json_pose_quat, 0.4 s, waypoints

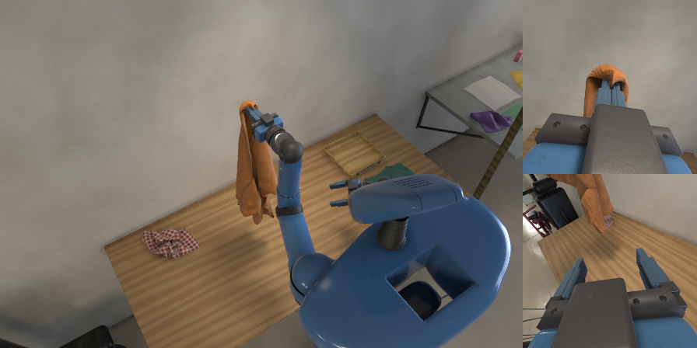R 503 -227 1186, 56 75 -36, 80 -60 0, 86. L 627 86 1745, 100 4 3, 4 -100 0, 5. Base. Camera -347 618 2741, 56 -32 -77, -53 -85 -3
{"right": {"position": [0.503, -0.227, 1.186], "rotation": [0.254, -0.736, -0.369, -0.507], "gripper": 0.086}, "left": {"position": [0.627, 0.086, 1.745], "rotation": [0.015, -0.695, -0.016, -0.719], "gripper": 0.005}, "base": [0.000, 0.000, 0.000]}

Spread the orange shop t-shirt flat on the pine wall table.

{"right": {"position": [0.493, -0.206, 1.199], "rotation": [0.252, -0.731, -0.354, -0.526]}, "left": {"position": [0.630, 0.095, 1.745], "rotation": [0.055, -0.693, -0.056, -0.716], "gripper": 0.002}}
